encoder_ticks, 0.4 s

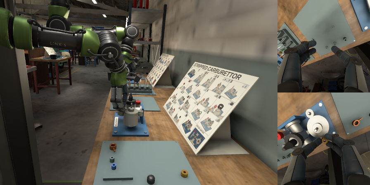R joints -22 -16 101 32 -54 121, 375 -55 99, 9 -1 -100, -38 -92 -3, 7, tips 0 -13 145, 12 10 146, -12 12 146. L joints 5 -8 104 20 -113 51, 396 238 145, 15 18 -97, -62 -75 -23, 40, tips 0 29 146, 12 -28 146, -12 -28 146. Torso joints 826. Base. Camera 388 -641 331, 8 96 -28, 100 -7 6
1792,1861,3194,2407,1435,3427,7,0,-13,145,12,10,146,-12,12,146,2107,1953,3228,2277,761,2624,40,0,29,146,12,-28,146,-12,-28,146,826,0,0,2048

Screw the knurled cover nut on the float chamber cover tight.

1715,1830,3210,2120,1611,3932,0,0,0,140,12,3,144,-12,3,143,2107,1953,3228,2277,761,2624,40,0,30,146,12,-27,146,-12,-28,146,826,0,0,2048
